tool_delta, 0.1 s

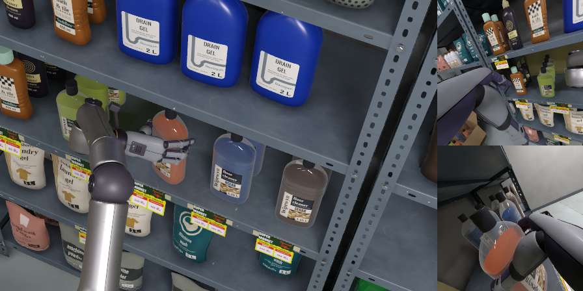R -22 1509 1249, 55 43 71, 79 -1 -61, 103, tips 17 -15 134, 28 109 138, 5 102 138, -17 105 135. L -479 1354 1030, 25 90 36, 24 31 -92, 106, tips 17 12 136, 28 -115 137, 5 -116 138, -18 -116 134. Camera 1674, 5 78 63, 100 -7 0

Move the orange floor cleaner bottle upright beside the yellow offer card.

R499499501500500500482t500533504i498477502m500482498r500497500 L500500500
